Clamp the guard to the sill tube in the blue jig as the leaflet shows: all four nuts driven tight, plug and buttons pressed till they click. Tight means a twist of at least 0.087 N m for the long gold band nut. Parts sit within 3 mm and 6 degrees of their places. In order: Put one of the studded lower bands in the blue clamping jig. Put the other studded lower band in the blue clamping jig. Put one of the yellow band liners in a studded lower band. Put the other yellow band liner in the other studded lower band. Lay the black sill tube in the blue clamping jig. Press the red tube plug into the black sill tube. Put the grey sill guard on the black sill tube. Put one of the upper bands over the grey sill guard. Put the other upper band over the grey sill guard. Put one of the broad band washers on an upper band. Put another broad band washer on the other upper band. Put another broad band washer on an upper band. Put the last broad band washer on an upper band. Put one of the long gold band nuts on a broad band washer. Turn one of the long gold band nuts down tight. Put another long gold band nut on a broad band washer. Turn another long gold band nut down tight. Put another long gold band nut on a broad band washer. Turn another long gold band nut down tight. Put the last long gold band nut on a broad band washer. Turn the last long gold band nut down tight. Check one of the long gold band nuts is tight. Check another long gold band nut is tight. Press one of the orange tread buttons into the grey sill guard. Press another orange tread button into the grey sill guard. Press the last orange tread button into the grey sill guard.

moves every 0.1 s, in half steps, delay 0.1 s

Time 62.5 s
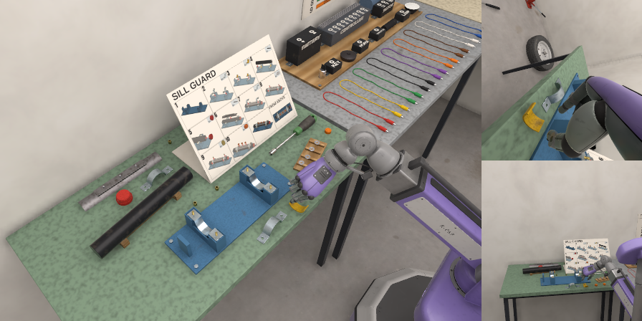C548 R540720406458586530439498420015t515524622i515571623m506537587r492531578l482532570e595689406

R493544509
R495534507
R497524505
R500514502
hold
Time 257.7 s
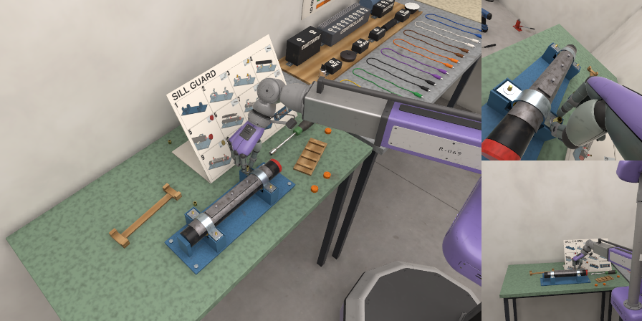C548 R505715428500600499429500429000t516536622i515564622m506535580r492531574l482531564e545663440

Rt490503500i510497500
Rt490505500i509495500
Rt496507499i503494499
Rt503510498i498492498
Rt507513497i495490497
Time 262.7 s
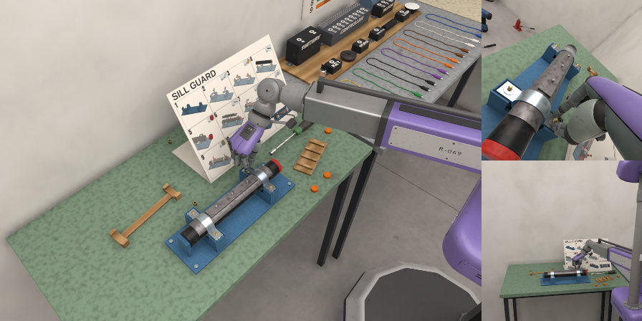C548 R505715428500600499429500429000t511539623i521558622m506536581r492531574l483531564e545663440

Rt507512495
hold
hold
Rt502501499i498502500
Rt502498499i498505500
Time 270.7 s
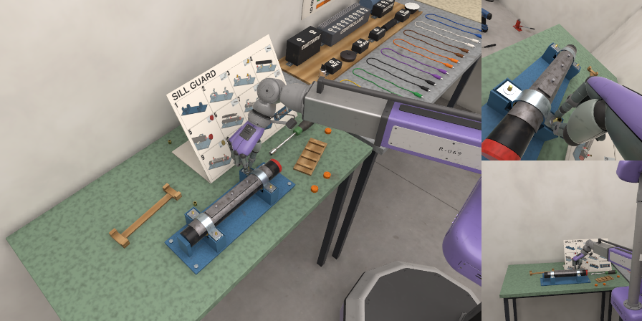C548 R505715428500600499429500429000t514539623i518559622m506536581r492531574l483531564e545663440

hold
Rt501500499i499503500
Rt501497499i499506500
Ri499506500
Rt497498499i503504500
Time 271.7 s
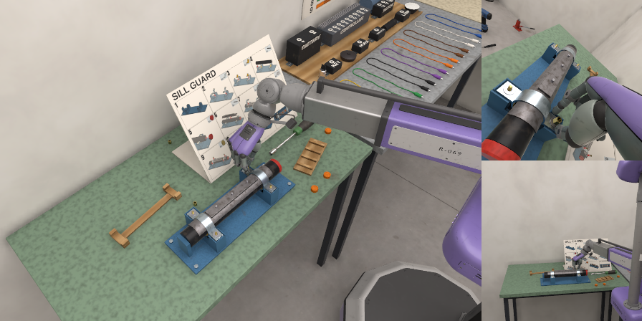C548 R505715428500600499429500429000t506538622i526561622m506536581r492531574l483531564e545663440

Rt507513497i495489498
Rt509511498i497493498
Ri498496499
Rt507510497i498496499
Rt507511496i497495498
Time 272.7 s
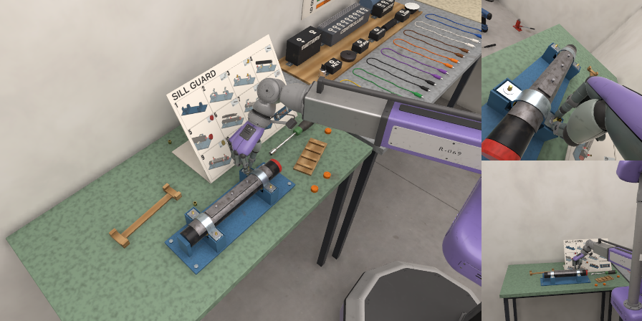C548 R505715428500600499429500429000t514539623i518559622m506535581r492531574l483531564e545663440

Rt502501499i498502500
Rt502498499i499505500
Rt502497499i499506500
Rt499498499i501504500
Rt494500500i506501500
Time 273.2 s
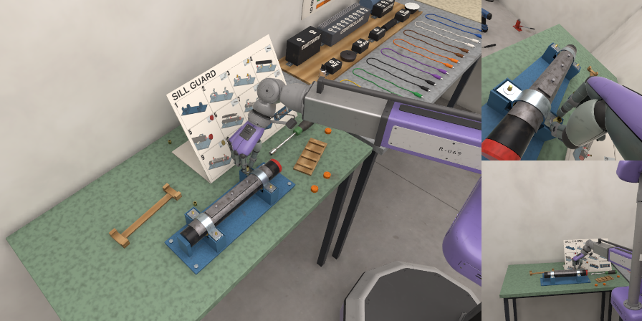C548 R505715428500600499429500429000t516537622i516564622m506535581r492531574l483531564e545663440

Rt490503500i510498500
Rt490505500i510496500
Rt495506499i505495499
Rt501509499i499492499
Rt506513498i495490498
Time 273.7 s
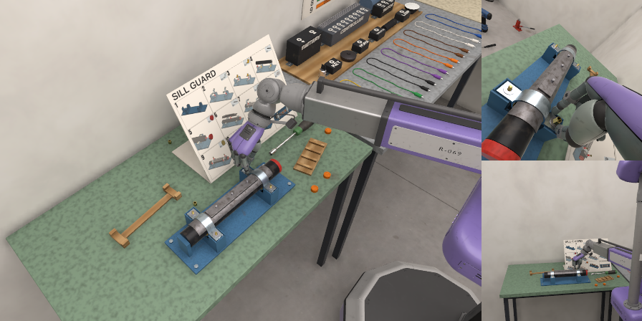C548 R505715428500600499429500429000t506538622i527560622m506536581r492531574l483531564e545663440

Rt507513497i495490497
Rt508510497i497495498
Ri498496499
Rt508511496
Ri497494498
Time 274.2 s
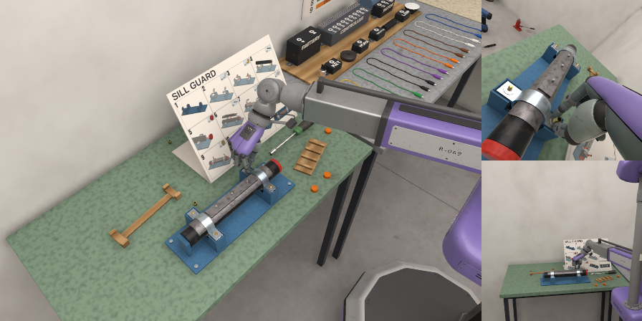C548 R505715428500600499429500429000t511539623i522557622m506536581r492531574l483531564e545663440

hold
Rt507511495i497493498
Rt507512495
hold
hold
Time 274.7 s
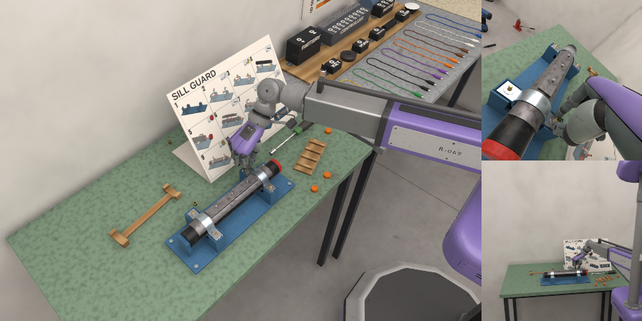C548 R505715428500600499429500429000t515539623i518559622m506535581r492531574l483531564e545663440

Rt501499499i498504500
Rt502497499i498506500
Rt500497499i499506500
Rt496499500i504503500
Rt491501500i508499500
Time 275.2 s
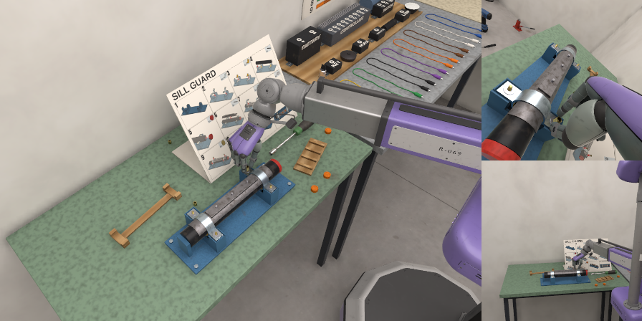C548 R505715428500600499429500429000t515536622i517565623m506535581r492531574l483531564e545663440

Rt489504500i510496499
Rt493506499i507495499
Rt499508499i501493499
Rt505511498i497491499
Rt508513497i495490498
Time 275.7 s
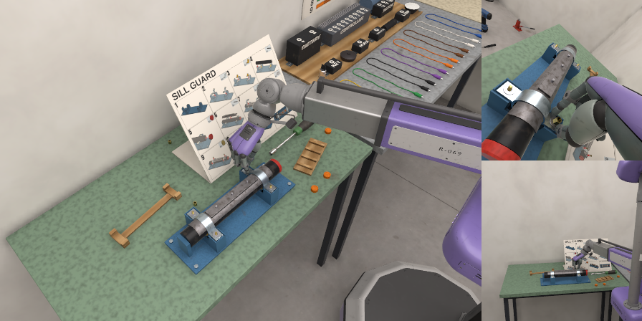C548 R505715428500600499429500429000t507539622i525558622m506536581r492531574l483531564e545663440

Rt508510498i497494499
Ri497496499
Rt507511497
Rt507511496i497495499
Rt507512495
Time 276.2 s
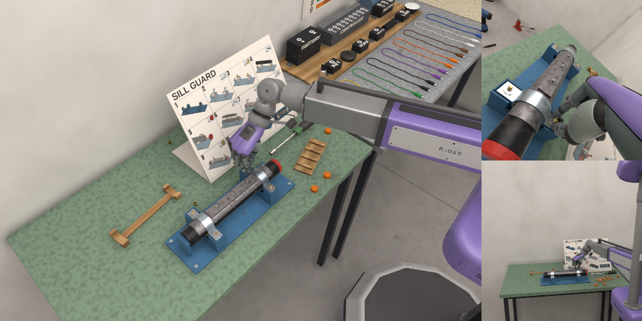C548 R505715428500600499429500429000t510539623i521557622m506536581r492531574l483531564e545663439

Rt507512495i497494498
Rt507512495
Ri498492498
Rt506513495
Rt503501499i499503501
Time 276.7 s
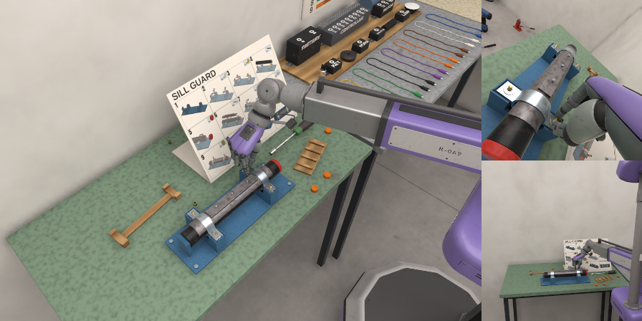C548 R505715428500600499429500429000t515539623i517559622m506535581r492531574l483531564e545663440

Rt502498499i499506501
Rt501497499i499506500
Rt497498499i502504500
Rt493500500i507501500
Rt489503500i510497500
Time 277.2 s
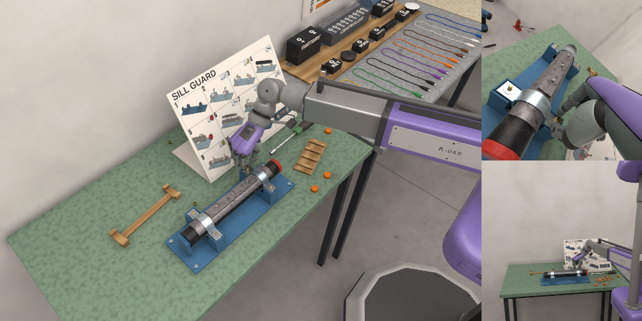C548 R505715428500600499429500429000t515536622i517565622m506535581r492531574l483531564e545663440

Rt490505500i509495500
Rt496507499i504494499
Rt503510498i498492498
Rt507513497i495490497
Rt509511498i496493498
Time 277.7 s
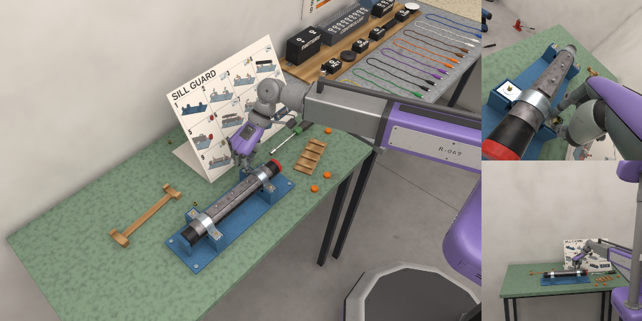C548 R505715428500600499429500429000t507539622i525557621m506536581r492531574l483531564e545663440

hold
Rt507510497i498496499
Rt507511496i497495498
hold
Rt507511495i497493498
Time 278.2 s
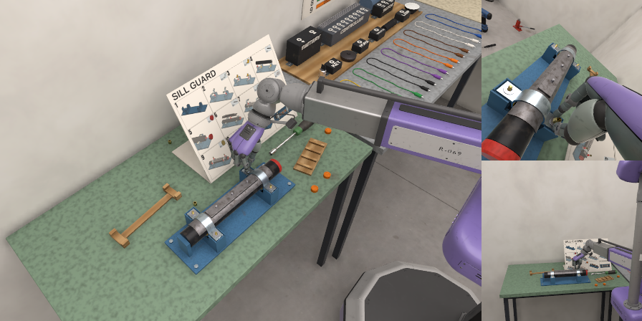C548 R505715428500600499429500429000t511539623i521558622m506536581r492531574l483531564e545663440

Rt507512495
Rt507512495i498492498
hold
Rt503512495
Rt502507497i500497499
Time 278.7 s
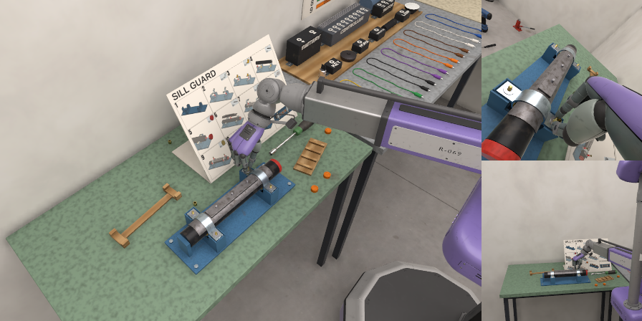C548 R505715428500600499429500429000t515539623i517559622m506535581r492531574l483531564e545663440

Rt502500498i499504500
Rt503497499i499507500
Rt502497499
hold
Rt499499500
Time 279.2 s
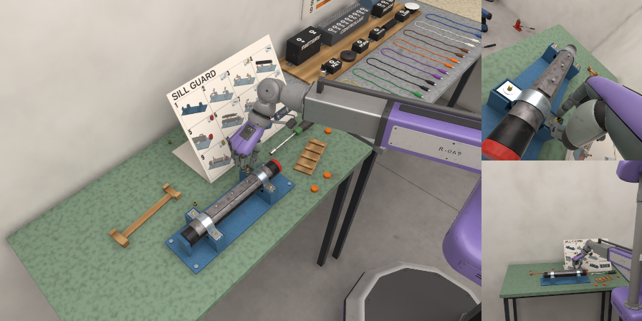C548 R505715428500600499429500429000t517536621i516565622m506535581r492531574l483531564e545663440

hold
Ri500499500
Rt499498501i500498501m500501503r500500502l500500503
Rt499497501i500497501r499500504l500501506
Rt499498500i500497500m500501503
Ri500499500m500501504l500501502
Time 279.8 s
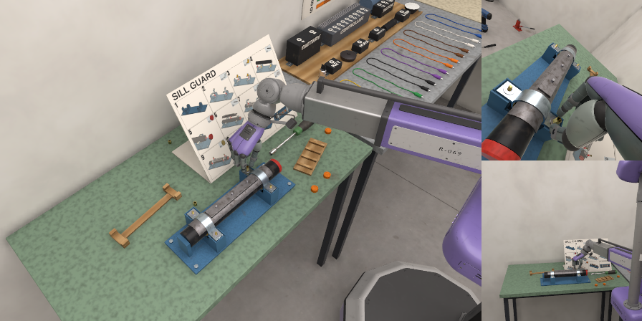C548 R505715428500600499429500429001t515533622i516562622m506536584r491531578l482532569e545663440

Rl500501502
R502500500502500502500
Rm500500501
Rr500500499l500500501
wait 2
Rt500502500i500498499
Rt500505500i501495499
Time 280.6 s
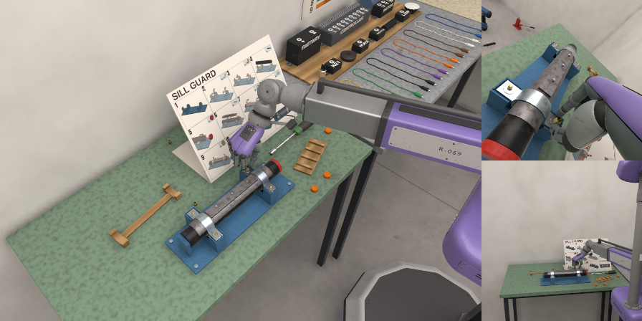C548 R505715428500600500429500429002t515533622i516563622m506537587r491531579l482532570e545663439

Ri500497499
Rt500504500i499504501
Rt500504500i499509501
Rt500502499i499504501
Rt501506497i501496499m500498496r500499496l501499498
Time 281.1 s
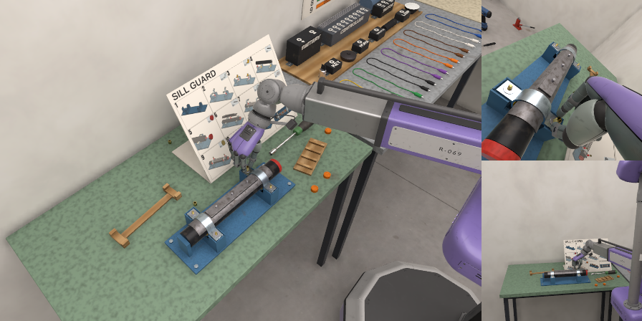C548 R505715428500600500429500429000t515537622i515564622m506537587r491531579l482532570e545663439

Rt501507497i501492499l501499496
Rt501508497i501493499m500498496r500499496l502499496
Rm500498496r500499496l502500496
Rt501510497i501495499m501498496r500499496l502500496
Rt501511497i501494499m501499496r500499496l501499496
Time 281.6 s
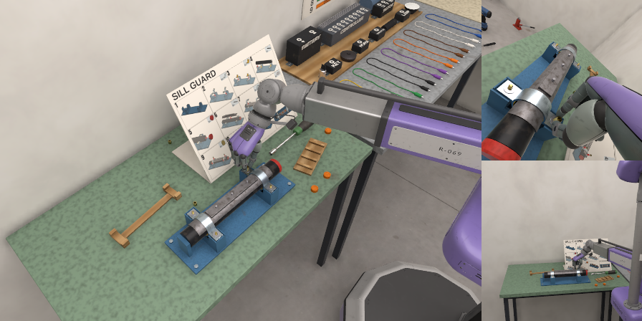C548 R505715429500600500429500429000t515539621i516560622m506534582r491530574l483531565e545663439

Rm500499496r500499496l500499496
Rm500499496r500499496l500499496
Rm500499496r500499496
Rm500499496r500499496l500500498
Rt501511496m500499496r500500496l500501499
Rm500499496r500500496l500501499
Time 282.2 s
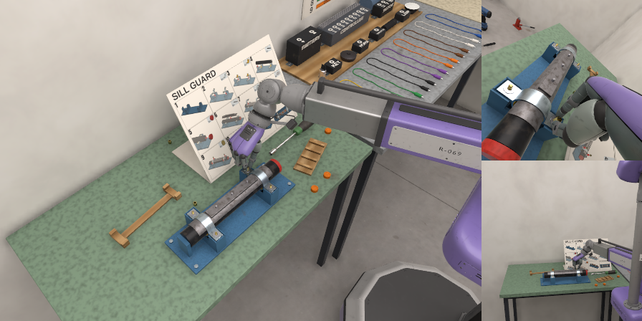C548 R505715429500600500429500429000t515539622i516560622m507533576r491528568l483530558e545663439

Rm500499496
hold
Rm500500497r500500497
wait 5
Rt501507497i501493498m500500501r500500501l500500501
Rt500498500i500502501m500500503r500500503l500500502
Rt499495500i500504501m500501504r500501504l500500503
Rt496497500i503504501m500501504r500501504l500500504
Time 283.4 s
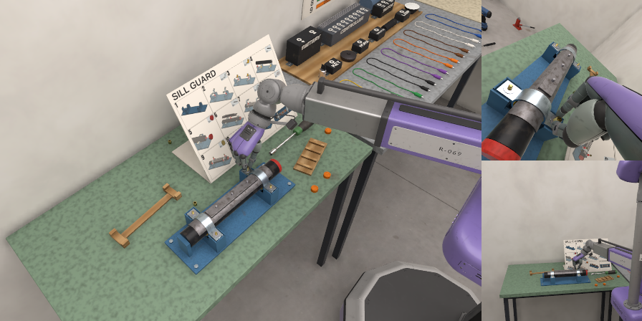C548 R505715428500600500429500429000t515539622i516560622m507532572r492528566l483531557e545663439

Rt492500500i507501501m500501504r500501504
Rt490504500i509497500l500500503
Rt492505500i508495499m500501503r500500502
Rt498507500i503494499r500500502l500501502
Rt505510498i498492498m500500502
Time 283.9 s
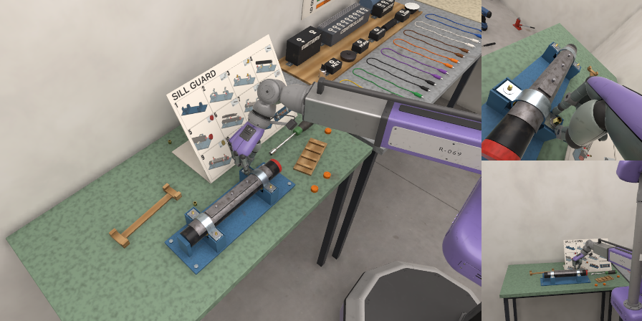C548 R505715428500600500429500429000t505537622i526561623m506534577r492529572l483531562e545663439

Rt508513497i495490497m500500502l500501502
Rt509511498i496493498m500499503r500501501
Rt507509498
Rt507509497i498496498
R502498502t507510496i497495498r500500501
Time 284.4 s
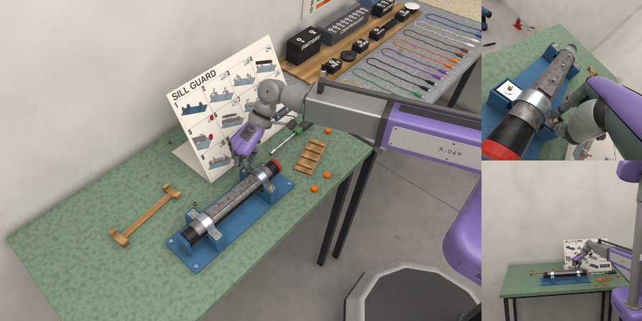C548 R505715428500600500429500429000t510539623i523555621m507536578r492530574l483532564e545663439

hold
Rt507511495i497493498
Ri497492498
Rt506511495l500500501
hold
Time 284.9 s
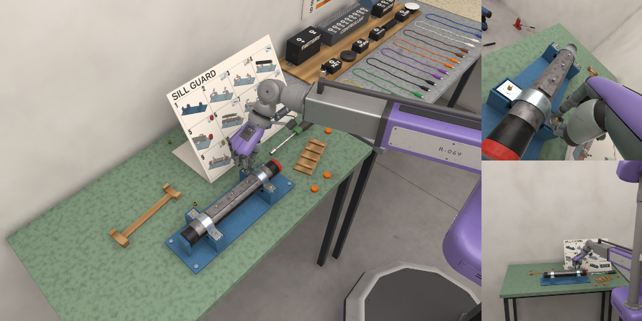C548 R505715428500600500429500429000t514539623i519559622m507535579r492530575l483532564e545663439

Rt501501499i498502500
Rt501498500i499504501
Rt501497499i499506501
Rt498497500i501504501m500501501
Rt493499500i505501501
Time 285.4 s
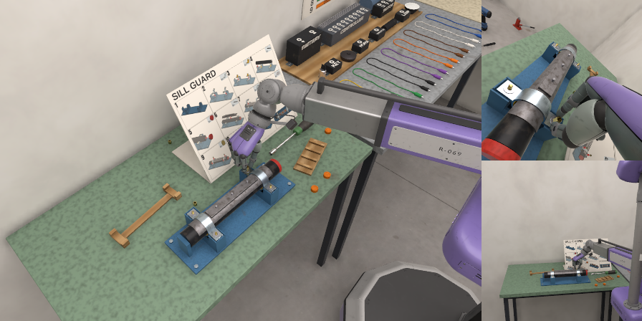C548 R505715429499600500429500429000t516537622i516562622m507534580r492530575l483532565e545663439

Rt489503500i509497500
Rt490506500i510495499
Rt495507500i506494499
Rt502509499i500493499
Rt507512497i496491497
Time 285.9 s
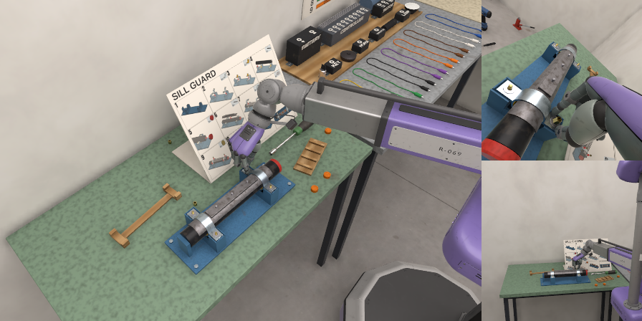C548 R505715429500600500429500429000t505537623i527559622m506536581r492530575l483532565e545663439

Rt508514496i495490497
Rt508510497i497495498
Ri497496499
Rt507510497
Rt507510496i497495498
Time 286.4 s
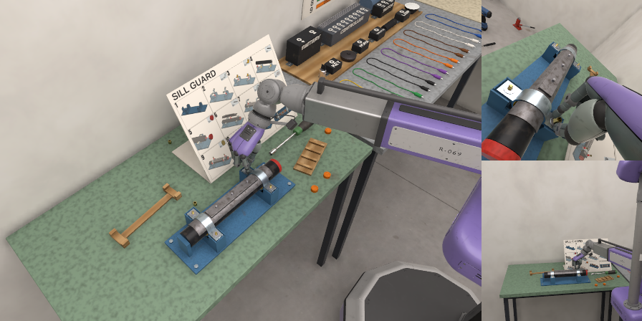C548 R505715428500600500429500429000t510539623i523556621m507537581r492530575l483532565e545663439

Rt507511496i497493498
Rt507511495
Ri498492497
Rt506512495
hold
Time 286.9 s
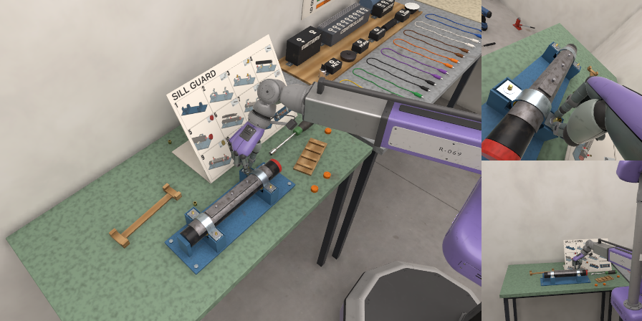C548 R505715428500600500429500429000t514539623i519558622m507536581r492530575l483532565e545663439

Rt501499499i498503500
Rt501496499i498505501
Rt499496499i499505501
Rt496498500i504503501
Rt491501500i508499500
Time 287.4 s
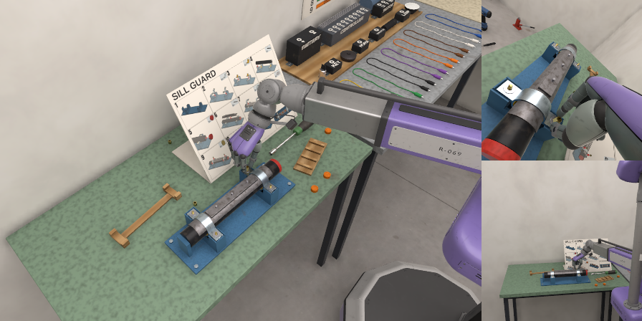C548 R505715429499600500429500429000t516536622i516563622m507535581r492530575l483532565e545663439

Rt489505500i510496499
Rt492507500i507494499
Rt499508500i502493499
Rt505511498i497491498
Rt509514497i495490497
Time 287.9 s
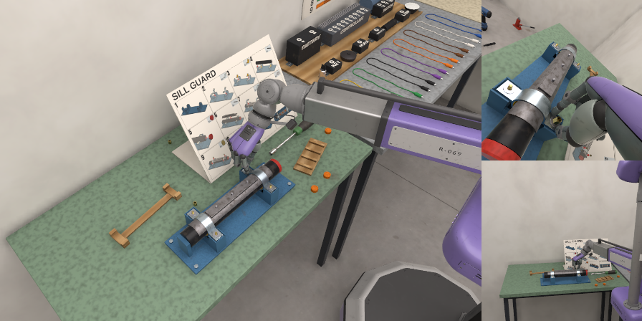C548 R505715428500600500429500429000t505537623i526558622m506536581r492530575l483532565e545663439

Rt509510497i496494498
hold
Rt507510497i498496499
Rt507510496i498495498
Rt507511496i497494498
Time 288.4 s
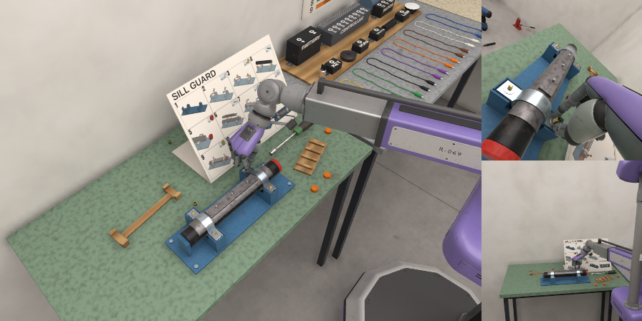C548 R505715428500600500429500429000t510539623i522557622m507537581r492530575l483532565e545663439

Rt507511496i497493498
Rt507511496i497492498
Rt506511495
Rt506512495
Rt502501499i499502500
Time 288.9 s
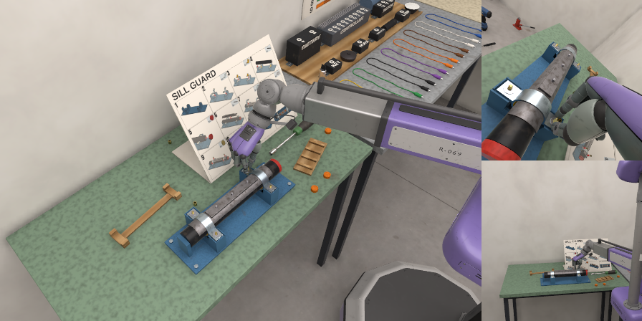C548 R505715428500600500429500429000t514538623i517558622m507536581r492530575l483532565e545663439

Rt501497499i499505501
Rt501497499i499506501
Rt498497499i502504501
Rt493500500i507500501
Rt489503500i509496500
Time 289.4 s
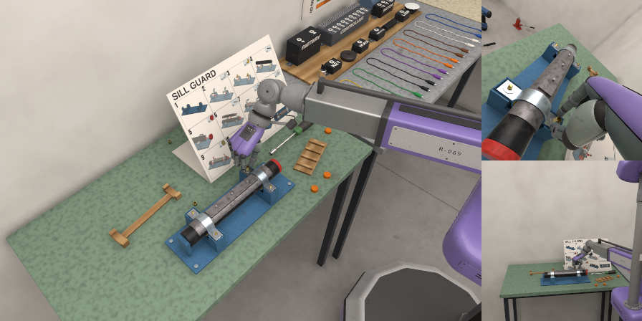C548 R505715429500600500429500429000t516536622i516564623m507535581r492530575l483532565e545663439

Rt490506500i509495499
Rt496507500i504494499
Rt503509499i499492498
Rt507513497i495490497
Rt509511498i495493498
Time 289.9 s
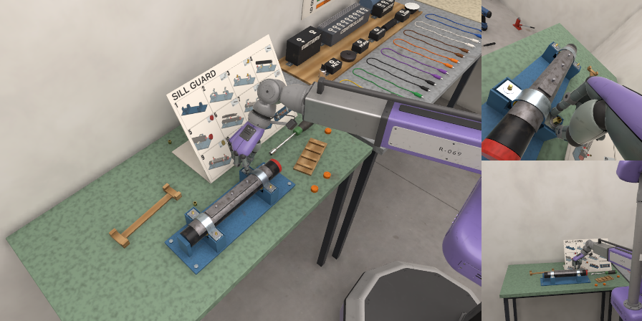C548 R505715429500600500429500429000t506538623i526557622m506537581r492530575l483532565e545663439

hold
Rt508510498i498496499
Rt507510496i498495498
Rt507511495
Rt507511495i497494498
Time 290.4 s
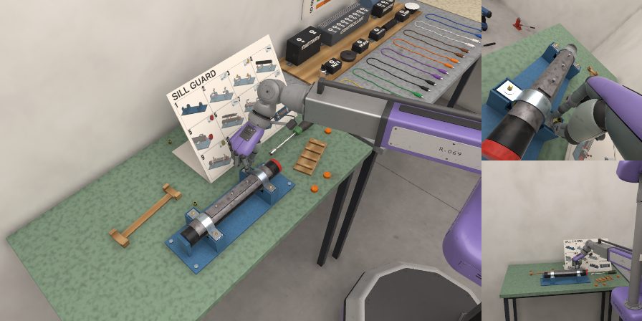C548 R505715428500600500429500429000t510539624i522556621m507537581r492530575l483532565e545663439

Rt507511496
Rt507511496i497492498
hold
Rt502501499i498501500
Rt501499499i499504501
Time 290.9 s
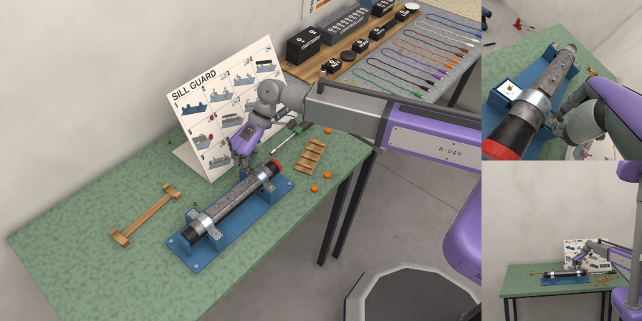C548 R505715428500600500429500429000t515539623i517559622m507536581r492530575l483532565e545663439

Rt501497499i499506501
Rt499497499i500504501
Rt495499500i505501501
Rt490502500i509498500
Rt489505500i510495499
